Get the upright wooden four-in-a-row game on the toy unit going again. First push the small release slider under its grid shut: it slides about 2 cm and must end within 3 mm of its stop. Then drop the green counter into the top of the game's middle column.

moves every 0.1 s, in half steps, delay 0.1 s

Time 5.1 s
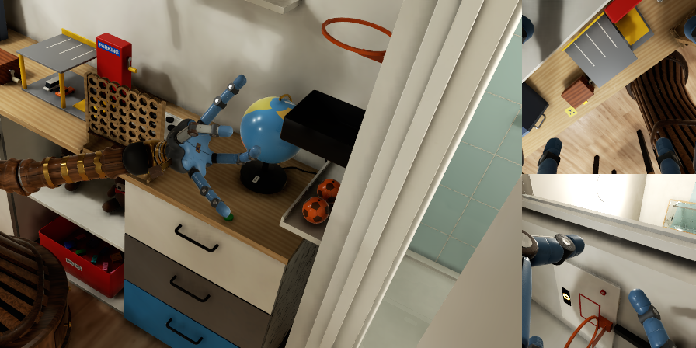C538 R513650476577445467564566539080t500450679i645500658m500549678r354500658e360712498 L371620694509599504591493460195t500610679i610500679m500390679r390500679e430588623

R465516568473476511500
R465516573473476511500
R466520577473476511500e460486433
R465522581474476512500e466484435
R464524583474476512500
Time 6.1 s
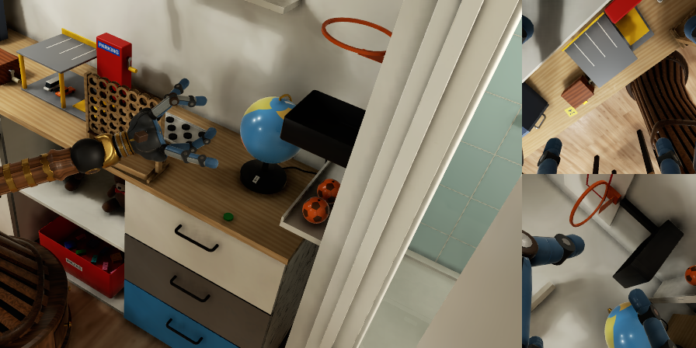C538 R494667521590467529529594520080t500450679i645500658m500549678r354500658e334705465 L371620694509599504591493460195t500610679i610500679m500390679r390500679e431588623

R443544575478476513500
R440546572478476513500
R437546569478476513500
R436546566480476514500
R433546563480476514500
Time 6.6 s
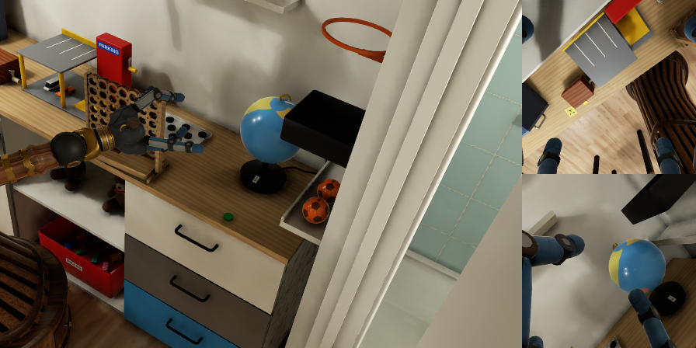C538 R477682542584488553512599504080t500450679i645500658m500549678r354500658e327700455 L371620694509599504591493460195t500610679i610500679m500390679r390500679e431588623

R428548559480476514500e489484471
R427546555482478515500e490484473
R426548552482478515500e490486480
R423550549480478514500e491488484
R422552546479478516500e492490487
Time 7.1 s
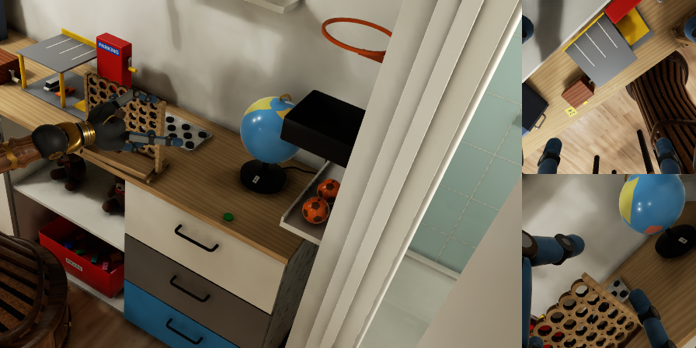C538 R456697557571510570499599487080t500450679i645500658m500549678r354500658e322695449 L371620694509599504591493460195t500610679i610500679m500390679r390500679e431588623

R427548544481480517500e496494492
R435544538483482513500e499496496
R446536532485484512500
R460526524488488509500
R476514515494492506500
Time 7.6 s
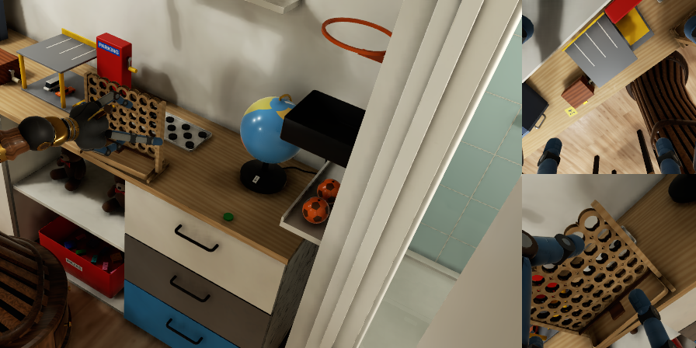C538 R438711568557531576490595470080t500450679i645500658m500549678r354500658e318693447 L371620694509599504591493460195t500610679i610500679m500390679r390500679e431588623

R489504507
hold
hold
hold
hold
R496498499
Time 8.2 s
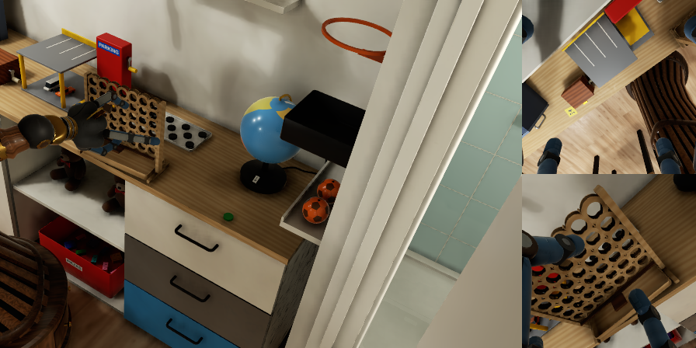C538 R436712569554533577489594468080t500450679i645500658m500549678r354500658e319693447 L371620694509599504591493460195t500610679i610500679m500390679r390500679e431588623

hold
hold
R497500501
R491516501492498504500
R487534502484494509500
R482548502476492513500e519514513
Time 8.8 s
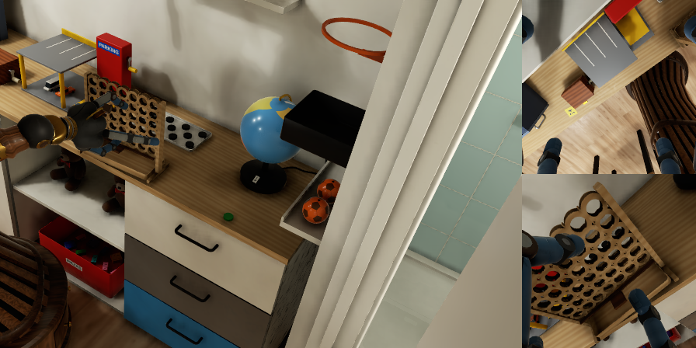C538 R435714569553536577488593465080t500450679i645500658m500549678r354500658e318693447 L371620694509599504591493460195t500610679i610500679m500390679r390500679e431588623

R477560505471490517500e526518518
R475566504470490519500e527522525
R477566505470490519500e532524529
R475566504470490519500e538524531
R475564504470490519500e541526534
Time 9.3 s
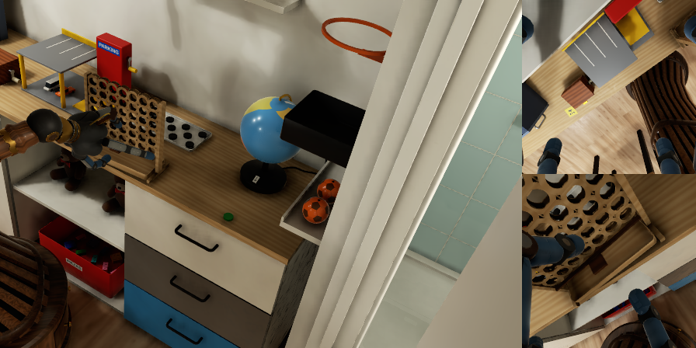C538 R429732570539562568479578441080t500450679i645500658m500549678r354500658e324698452 L371620694509599504591493460195t500610679i610500679m500390679r390500679e431588623

R477564505468488518500e543528539
R477566505468488518500e545526546
R478566507470490519500e546526550
R483562513470492519500e546528557
R492544523478494513500
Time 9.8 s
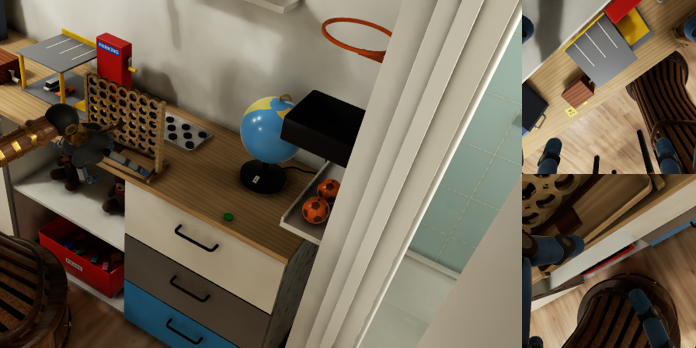C538 R423752571520584550475554420080t500450679i645500658m500549678r354500658e335704462 L371620694509599504591493460195t500610679i610500679m500390679r390500679e431588623

R504524531487496508500
R508510532
R509500529
R509498522
R508498518
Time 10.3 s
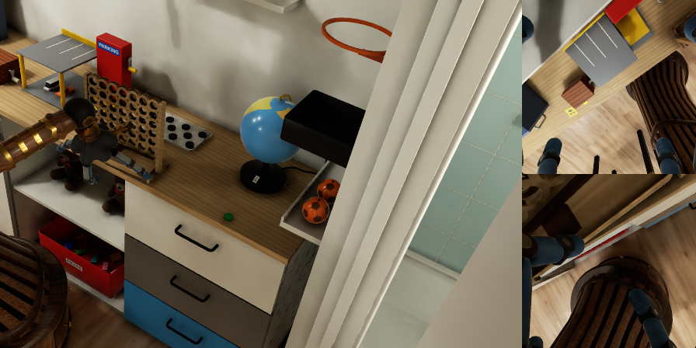C538 R423759578512591540474542413079t500451679i645500658m500549678r354500658e343709475 L371620695509599504591493460195t500610679i610500679m500390679r390500679e431588623

R507498515
R506498513t500498500
R504498508
Rt500498501
R498500499t500497501
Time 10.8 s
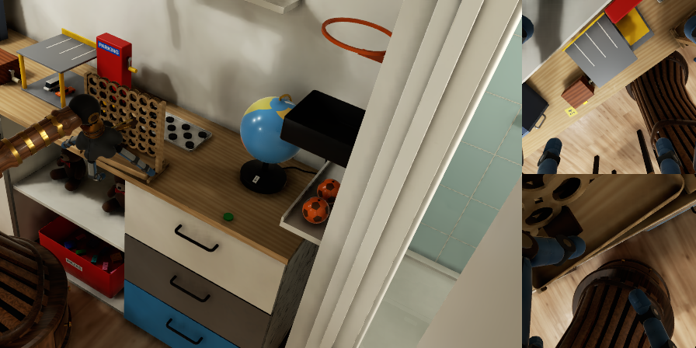C538 R425759582512591540474542413078t500452678i645500658m500549678r354500658e345710479 L371620695509599504591493460195t500610679i610500679m500390679r390500679e431588623

hold
R497498497t500496501
R493486483
R496474464498498499500t500501500m500498500
R526478452494496500500t500510493m500492495
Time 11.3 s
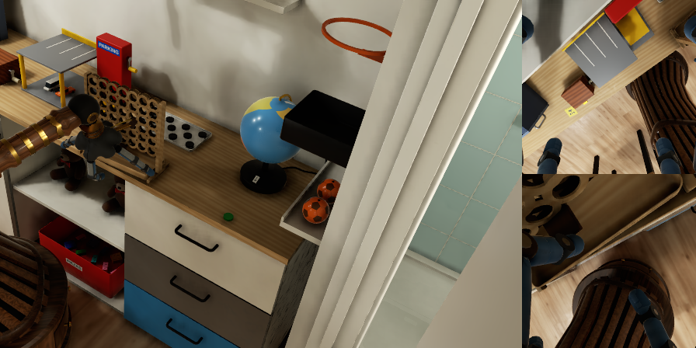C538 R425757581513591541474543413081t500449679i645500658m500549678r354500658e344710478 L371620695509599504591493460195t500610679i610500679m500390679r390500679e431588623

R562488450491496501500t500513490m500489491
R584498460489496502500t500510490m500489489
R592504467487494502500t500508491m500489488
R596506470487494502500m500496493
R595506472487496502500m500496496
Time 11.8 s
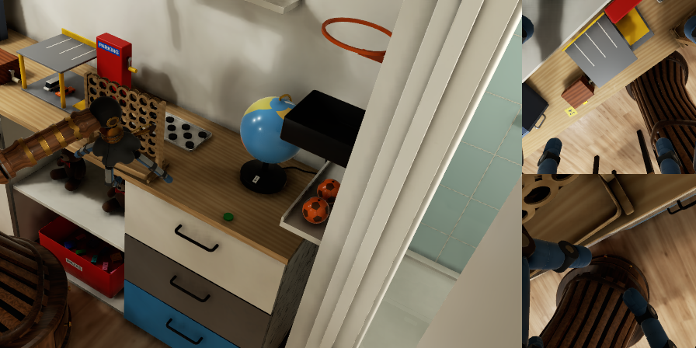C538 R442755569510594534478535409054t500463668i645500658m500536667r354500658e350712489 L371620694510599504591493460195t500610679i610500679m500390679r390500679e431588623

R595504472487496502500t500501498m500498499
R595504472487494502500t500501498
R595504472487494502500t500502499
R596504475485496499500t500502500e575478593
R596504475485496499500t500500501i499500501m500496498r501500501
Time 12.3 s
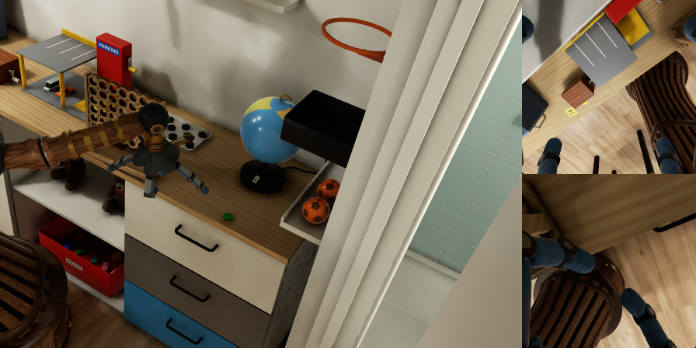C538 R469757561505597524483524405046t500467663i645500658m500532663r354500658e368710513 L370620695510599504591493460195t500610679i610500679m500390679r390500679e430588623

R595506477485496501500t500500499i501500500m500499500r499500500
R598504476485496499500t500500499i500500501m500498499r500500501
R598504476485494499500t500503498i495500504m500496498r505500504
R596504475485494499500t500499500i499500500m500501500r501500500
R595504477485496499500t500501499i499500501m500498499r501500501
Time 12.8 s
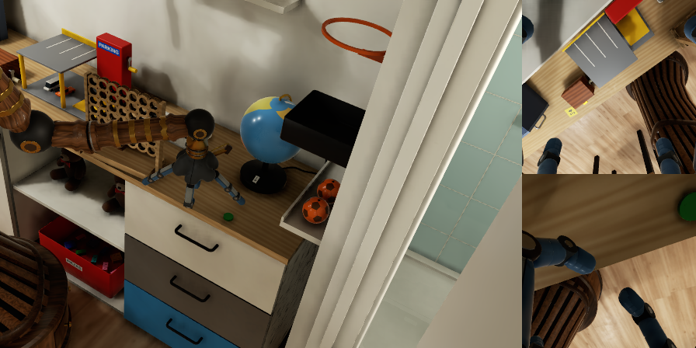C538 R496759554502599512487512402042t500468663i644500659m500529662r356500659e392700532 L371620695510599504591493460195t500610679i610500679m500390679r390500679e430588623

R588502479488496498500t500500501i504500497m500503502r496500497
R580502480488496498500
R561502484490496499500
R543500488
R520498492497500497500m500501500
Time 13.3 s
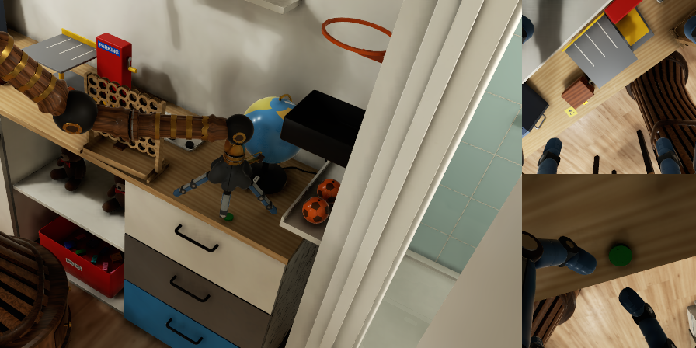C538 R519761549499600501492501400042t500469663i646500657m500530663r354500657e415685537 L371620695510599504591493460195t500610679i610500679m500390679r390500679e430588623

hold
R498498499
hold
R498500499
R498508499
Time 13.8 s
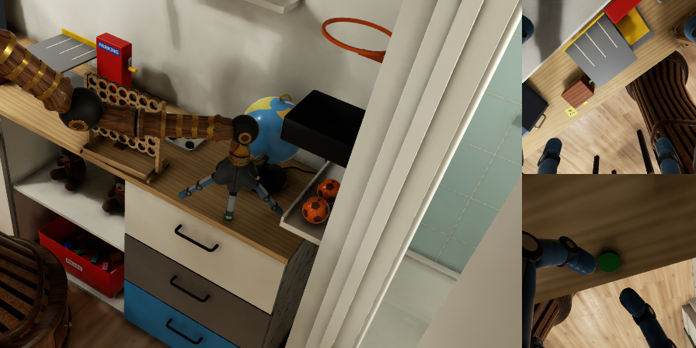C538 R522761548500600500492500400043t500469663i646500657m500531663r354500657e417684536 L370620695510599504591493460195t500610679i610500679m500390679r390500679e430588623

R499516497
R499522497
R499528497
R497528497
R497524497
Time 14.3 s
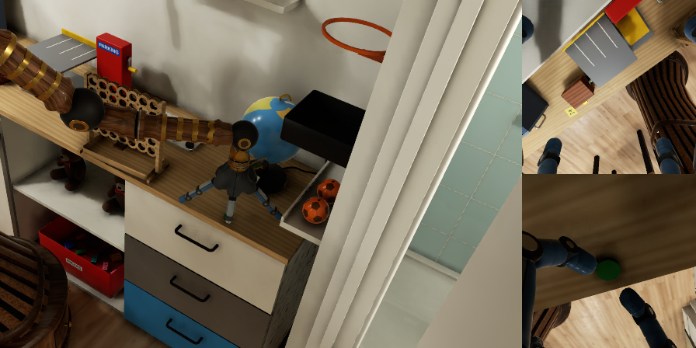C538 R522766548500600500492500400043t500469663i646500657m500531663r354500657e418683536 L371620695509599504591493460195t500610679i610500679m500390679r390500679e430588623

R498520499
R498516499
R496512499
R497506497
R497506497
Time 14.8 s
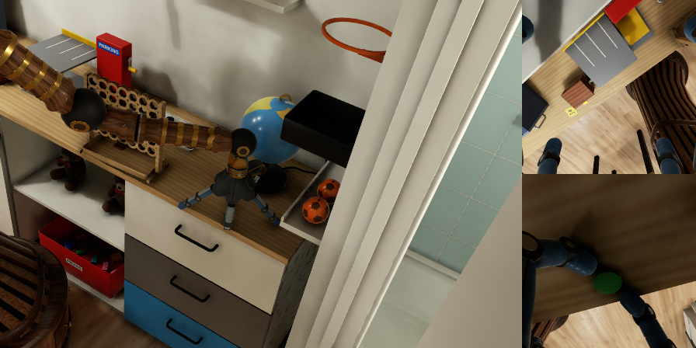C538 R522772548500600500492500400042t500469662i646500657m500531662r354500657e419683535 L370620695510599504591493460195t500610679i610500679m500390679r390500679e430588623

hold
hold
Rt500504501m500496501
R497506497
Rt500504501
Rt500504501m500496501
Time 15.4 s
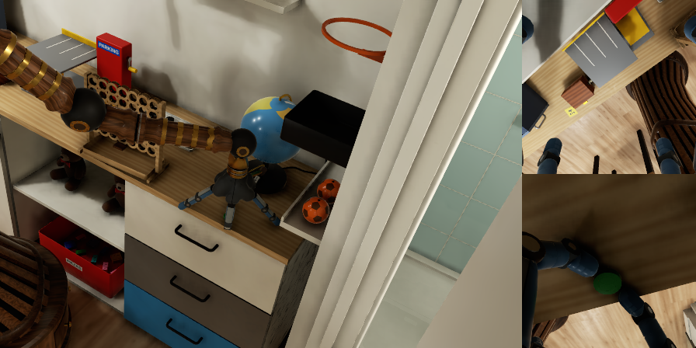C538 R522772548501600500492500400036t500472662i646500657m500528662r354500657e419683535 L370620695509599504591493460195t500610679i610500679m500390679r390500679e430588623

Rm500496501
Rt500503501
Rt500503501m500496501
Rt500499500i499500501m500499500r501500501
Rt500500499i496500504m500498498r504500504
Ri493500506r507500506
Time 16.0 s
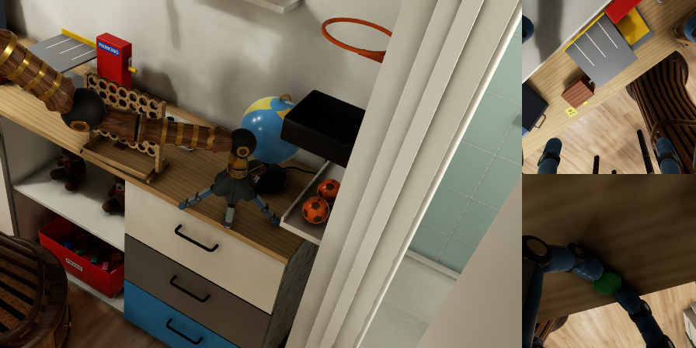C538 R522772548501600500492500400027t500477662i646500657m500523662r354500657e419683535 L370620695510599504591493460195t500610679i610500679m500390679r390500679e430588623

Rt500502500i492500507m500497499r508500507
R496504499i493500505r507500505
Ri494500504r506500504
hold
Ri492500506r506500504
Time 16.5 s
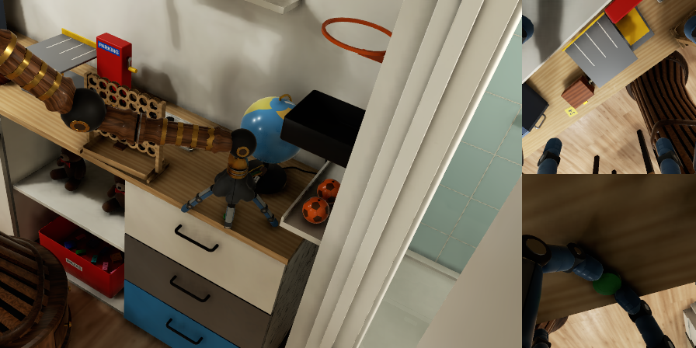C538 R522772548501600500492500400026t500477661i639500664m500523661r364500666e419683535 L370620695509599504591493460195t500610679i610500679m500390679r390500679e430588623

Rr508500505
hold
R496498499i494500504
R498484499500500500500i496500503m501498500r499500500
R491466501501498498500i497500502r497500498
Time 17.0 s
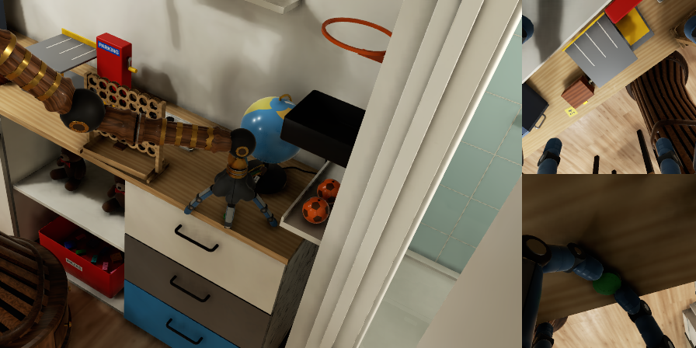C538 R522772548502600500492500400027t500477662i636500666m500523662r373500671e419683535 L370620695509599504591493460195t500610679i610500679m500390679r390500679e430588623

R480450503504496495500i499500501r496500498
R466448505508492488500i501500499m500498499r496500497
R449458507512486483500t500501500
R440464508513484481500i502500498r497500498
R433460510514482478500r497500498
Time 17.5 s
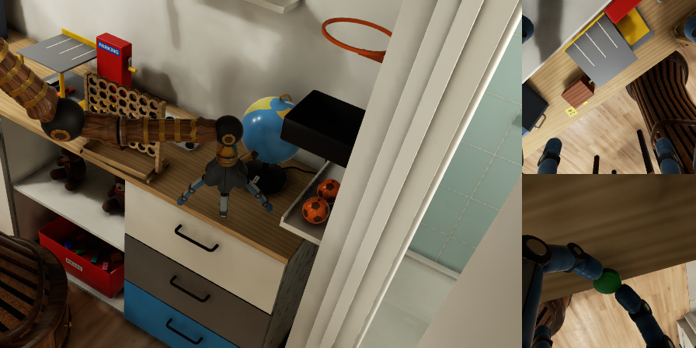C538 R516760550511599506499506400027t500477662i633500668m500523663r368500668e404694534 L370620695509599504591493460195t500610679i610500679m500390679r390500679e430588623

R428454512517480476500t500501499
R424450515518480474500i501500499
R423446519518480474500i501500499r499500499
R420444520518478474500r499500499
R422442523518478474500m499498499
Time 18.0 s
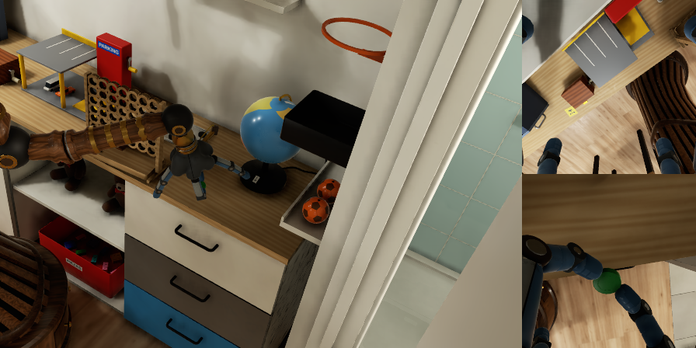C538 R497747554531592524520518404027t500477663i635500666m500523663r365500666e375709518 L370620695509599504591493460195t500610679i610500679m500390679r390500679e430588623

R424442524516478474500
R423442525516478474500
R423440530518476474500
R425440532518476474500
R424440534516478474500
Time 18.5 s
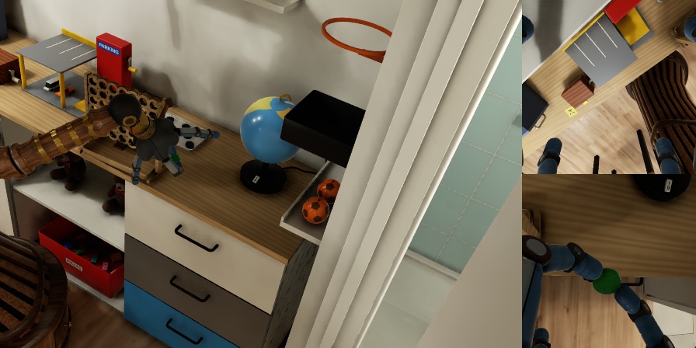C538 R476730562546577544545523414027t500477663i636500665m499523663r364500666e353712494 L370620695509599504591493460195t500610679i610500679m500390679r390500679e431588623

R426442535516478474500
R427444538516478472500
R428446540516478472500e455480429
R431448543516476472500e464478434
R433450544516476472500e470478442
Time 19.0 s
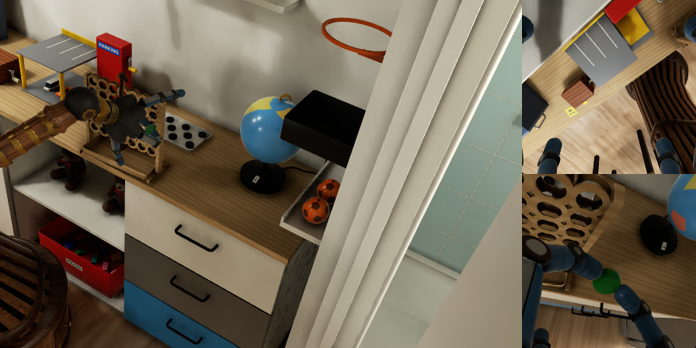C538 R456714573552557564566520428027t500477663i636500665m499523663r364500666e337708474 L370620695509599504591493460195t500610679i610500679m500390679r390500679e431588623

R434454547516478472500e478480450
R438458550516478472500e487482453
R441462553518476473500
R444466554518478474500
R452474557515480476500
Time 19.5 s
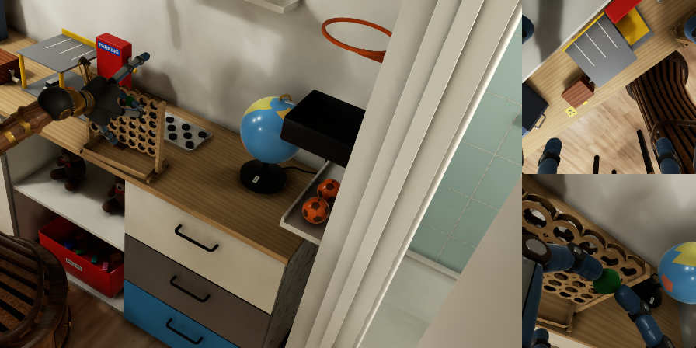C538 R439701587548533581584509446027t500477663i636500665m499523663r364500665e332703460 L370620694509599504591493460195t500610679i610500679m500390679r390500679e431588623

R462482559514482478500
R482494551509488486500
R499504538505494493500
R506506525
R505504517
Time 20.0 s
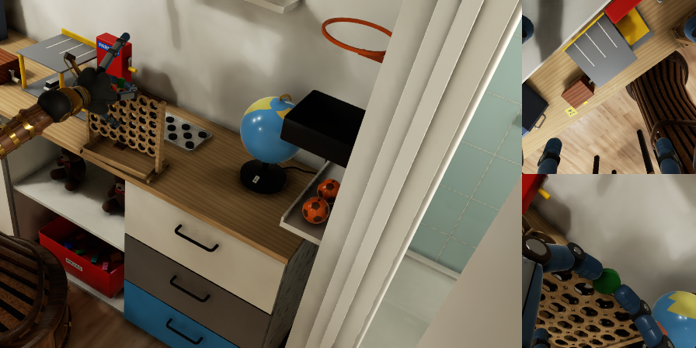C538 R432698602541517589591499458027t500477663i636500665m499523663r364500665e338704459 L371620694509599504591493460195t500610679i610500679m500390679r390500679e431588623

R501502509
hold
Ri501500500m501498499r499500500
hold
hold
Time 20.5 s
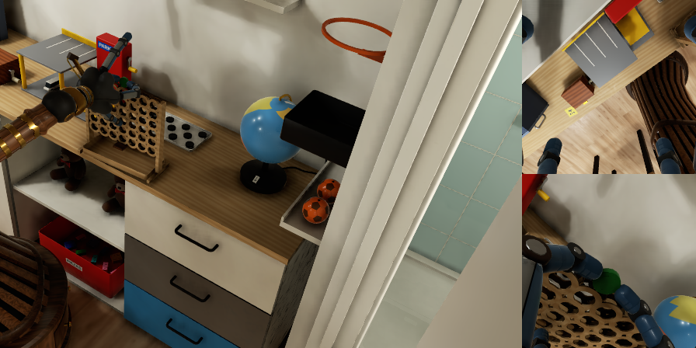C538 R433698604541517590591499458027t500477663i636500665m499523663r364500665e339705461 L370620695509599504591493460195t500610679i610500679m500390679r390500679e431588623

Rr499500499
R499498502r498500498
R501498504
R501500504r501500500
R499502502
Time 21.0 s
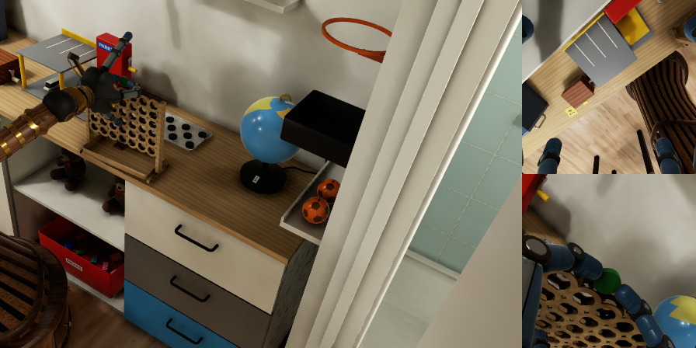C538 R433698605541517590591499458027t500477663i637500665m500523663r362500664e339705462 L371620695509599504591493460195t500610679i610500679m500390679r390500679e431588623

R497504501e510500497
R498508499
hold
hold
hold
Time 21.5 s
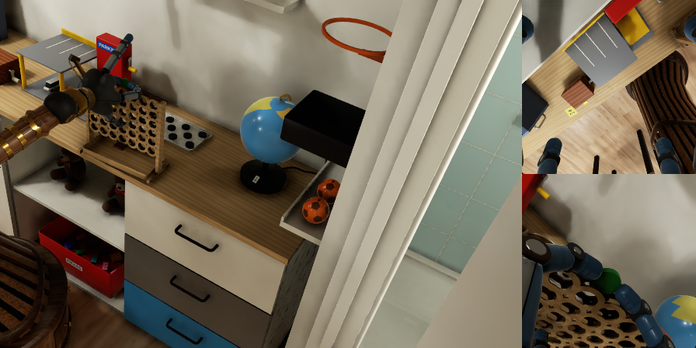C538 R434700605541517590591499458027t500477663i637500665m500523663r364500665e341705461 L371620694509599504591493460195t500610679i610500679m500390679r390500679e431588623

Rm500499499
R498500499t500501500
Rt500499500m500501500
Rt500498500m500501500
Rt500497500m500502500
Rt500497500m500503500
Rt500494500i503500498m500506500r497500498
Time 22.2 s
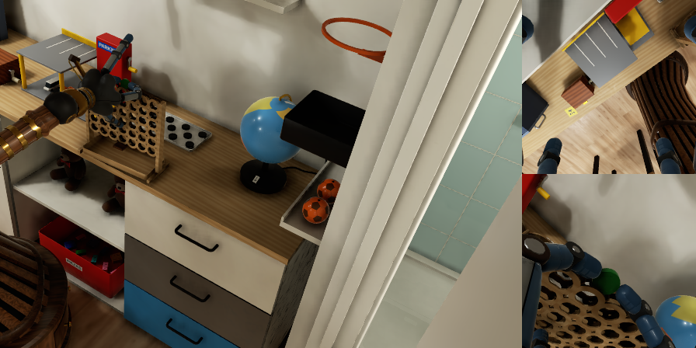C538 R434700605541517590591499458030t500475663i637500665m500525663r364500665e341705461 L371620695509599504591493460195t500610679i610500679m500390679r390500679e431588623

Ri506500495m500506500r494500496
Ri507500494r493500494
Ri505500495r494500495
R496498499
R491496488r497500498
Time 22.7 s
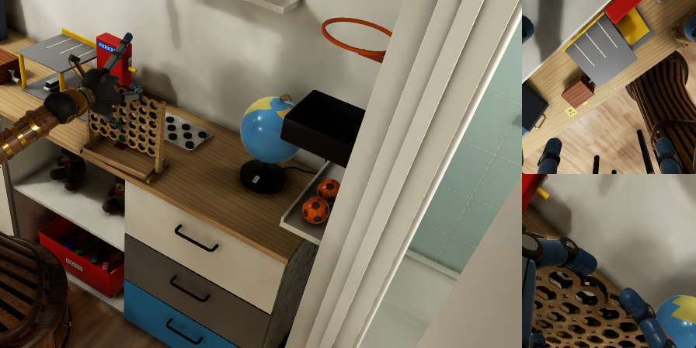C538 R434700605541517590591499458042t500469663i640500662m500531663r357500660e341705461 L371620695509599504591493460195t500610679i610500679m500390679r390500679e431588623

R486494474t500497500m500503500
R479492457t500494505i505500496m500508508
R470494441t500487515m500509512
R462500423t500483515m500517515
R459504413t500481510i504500496m500518509
